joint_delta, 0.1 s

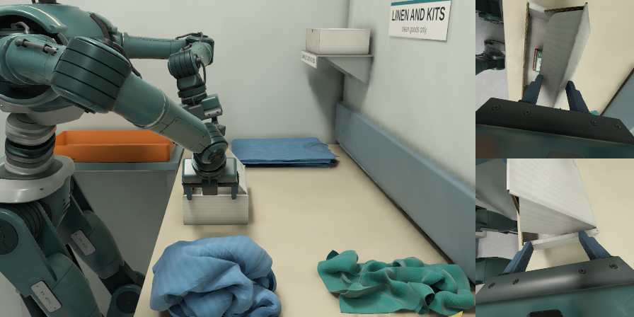R joints 91 55 -122 112 -61 29 -60, 389 -118 81, 2 67 -74, 100 -1 1, 90. L joints 86 18 -93 116 70 -89 7, 382 4 158, 27 -1 -96, 96 -2 27, 46. Torso joints 417. Base. Camera 410 -1098 455, 4 96 -28, 100 -4 0

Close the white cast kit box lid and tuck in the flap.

R495489493491493496506501 L480493459536419503555499 T499 B500500500
